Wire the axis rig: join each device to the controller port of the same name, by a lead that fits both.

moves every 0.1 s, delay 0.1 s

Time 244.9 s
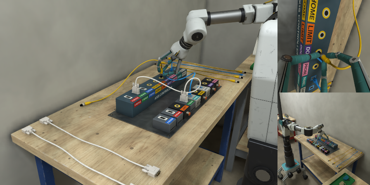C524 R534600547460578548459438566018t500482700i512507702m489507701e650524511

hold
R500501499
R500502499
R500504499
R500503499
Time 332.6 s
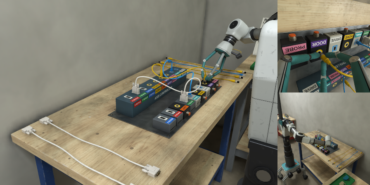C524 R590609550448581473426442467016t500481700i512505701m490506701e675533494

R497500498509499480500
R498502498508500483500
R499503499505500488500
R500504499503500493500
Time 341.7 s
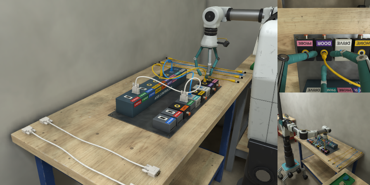C524 R589605550500600500409500458043t500471700i524514699m476514700e665528502

Rt500488500i512507500m488507500
hold
hold
hold
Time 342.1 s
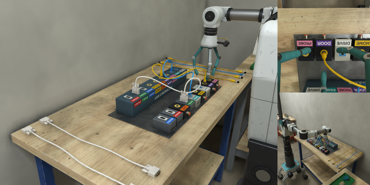C524 R589605550500600500409500458077t500455700i539522699m461522700e665528502

R500496499
R500493499
R500485499
R500476498500499500500
R500471498500493500500
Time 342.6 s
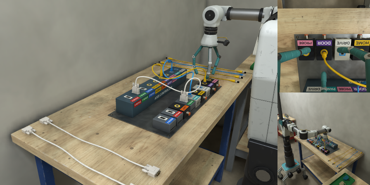C524 R589604550500600500409500458080t500454700i540523699m460523700e665528502

R500470499500484500500
R499473499500475500500
R499475500500469499500
R499477500500465499500
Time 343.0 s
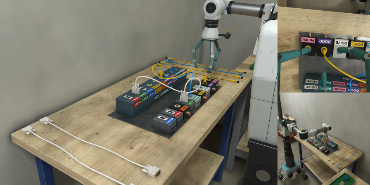C524 R589595550500600500415500447080t500454700i540523699m460523700e665527502

R498478500501463499500
R498478499501462499500
R498478499501461500500
R498478499501461500500
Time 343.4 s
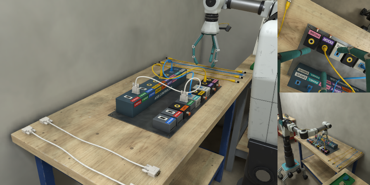C524 R588589550500600501438501422080t500454700i540523699m460523700e664527503

R498478499501461500500
R498479499501462499500
R498478498501462499500
R499478498500462499500
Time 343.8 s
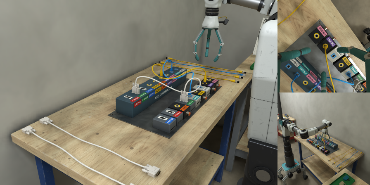C524 R588582550500600502480502402080t500454700i540523699m460523700e663526504

R498478498500461500500
R499478498500461500500
R498478497501461500500
R498478497501462500500
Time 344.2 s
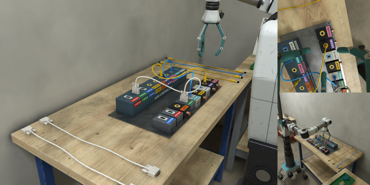C524 R587576550500600502521502402080t500454700i540523699m460523700e662525504

R498478497501462501500
R499478497501462501500
R499477497501462501500
R499472497500467500500
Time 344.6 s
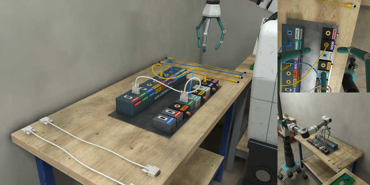C524 R586569550498600503559503419080t500454700i540523699m460523700e661524505

R500462497500476500500e491491505
R499460498500485500500e489490505
R500465498e491491504
R500475497e493494503
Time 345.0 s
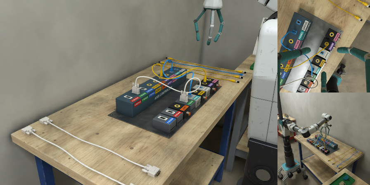C524 R586560550497600502580504440080t500454700i540523699m460523700e658522506

R500481498e495495502
R499484498e495496502
R500487498e496496501
Re498498500
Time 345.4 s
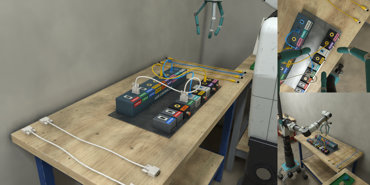C524 R586553550497600502582504443080t500454700i540523699m460523700e656520507

R501495498e500499499
hold
Re501500499
Re501500499
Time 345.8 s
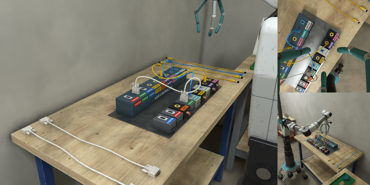C524 R586551550497600502582504442080t500454700i540523699m460523700e656520508

Re501500499
Re501500499
Re501500499
Re501500499
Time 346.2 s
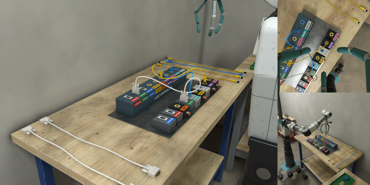C524 R586551550497600502582504442080t500454700i540523699m460523700e656519508

hold
Re500500499
hold
hold
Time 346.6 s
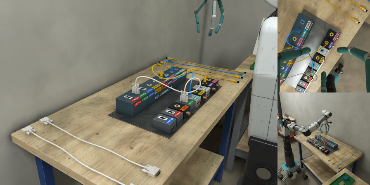C524 R586551550497600502582504442080t500454700i540523699m460523700e656519507

hold
R499498497t500501500m501500500
R495499489501496501500t500506500i495497500m505497500
R489498479502491503500t500512500i490494500m510494500
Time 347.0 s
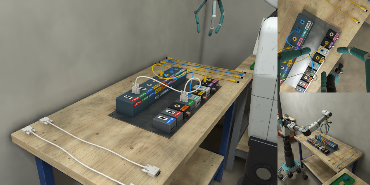C524 R586551549497600502582504442079t500455700i540523699m460523700e656519507

R478498462503483505500t500512500i490494500m510494500
R469498447503475507500t500506500i491495500m509495500
R462498435503469509500t500505500i496498500m505497500
R458498429503466510500t500504499i497498499m503498499
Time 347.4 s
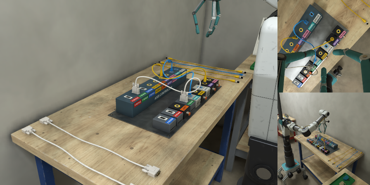C524 R579551539491600504591510459052t500467700i528516700m472516700e658520507

R457498426502465511500t500512497i489494497m511493497
R456498426501464511500t500500499i499499500m501500500
R456498426500464511500t500497501
R456498427499464512500
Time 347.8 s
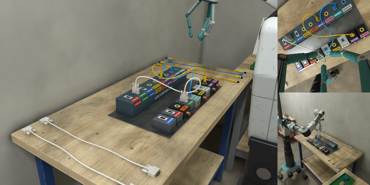C524 R564550516479598502598521495040t500473698i523513698m478513699e658520507

R457498427497464512500
R457499428496464511500m499500500
R457499429495463511500e479492509
R456499430494464510500e474489511
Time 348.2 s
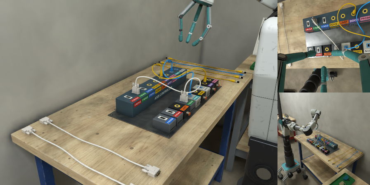C524 R550550494470595490589532532046t500471700i526515699m475515699e653519509

R456498431493464510500
R456499431493464510500
R455499431492464509500
R454499431491464508500e443492514
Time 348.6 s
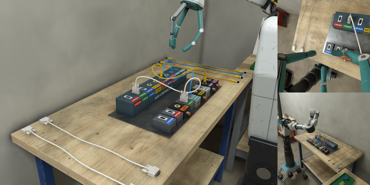C524 R538550474468591474570542557046t500471700i526515699m474515699e641514514

R454499432490464507500e435493512
R454501432490464506500
R455506434489464506500
R456514437489465505500
